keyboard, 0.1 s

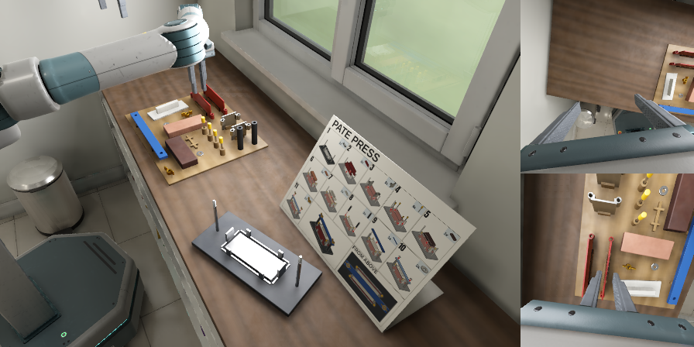R -223 696 1214, 0 100 0, -84 0 -54, 26. L -559 503 1464, 0 100 0, 76 0 -65, 128. Base. Camera 795, 0 68 73, 100 0 0

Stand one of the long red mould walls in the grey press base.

R> d1 f7
